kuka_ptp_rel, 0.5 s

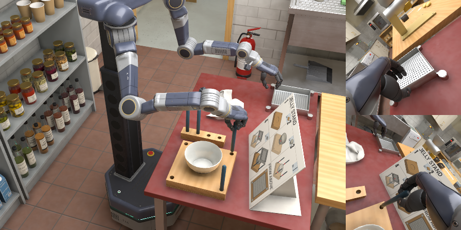R joints 44 52 -57 74 73 -72 -44, 581 -185 195, 7 10 -99, 56 82 12, 7, tips 15 36 124, 24 59 125, 6 57 125, -10 43 56, -22 42 51. L joints 42 19 -36 82 6 -45 7, 593 315 84, 26 5 -97, -95 -18 -26, 32, tips 15 -23 124, 21 -71 125, 5 -70 125, -12 -71 121, -28 -73 109. Torso joints 730. Base. Camera 916 -1296 1205, -37 67 -64, 88 48 0

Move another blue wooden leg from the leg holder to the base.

R: PTP_REL {A1 -0.40, A2 -3.26, A3 -0.87, A4 -2.66, A5 -1.85, A6 3.09, A7 -3.73}
R: GRIP(0.0)
L: GRIP(31.8)
